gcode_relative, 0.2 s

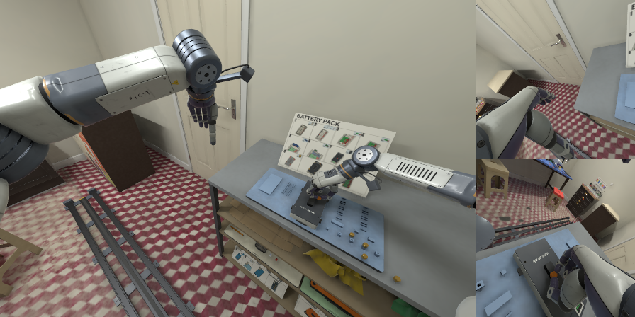R 471 -420 67, -1 -1 -100, 40 92 -1, 3, tips 18 33 106, 19 57 108, 7 44 66, -10 42 58, -21 41 53. L 589 -40 341, 0 0 -100, -100 0 0, 96, tips 15 12 123, 21 -106 124, 4 -106 125, -13 -107 122, -28 -104 102. Base. Camera 136 -20 559, 79 -18 -58, -23 -97 0

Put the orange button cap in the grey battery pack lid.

T1 G91 G1 X7.9 Y-11.4 Z-0.4 A0.1 B0.1 C-16.7 S0.0
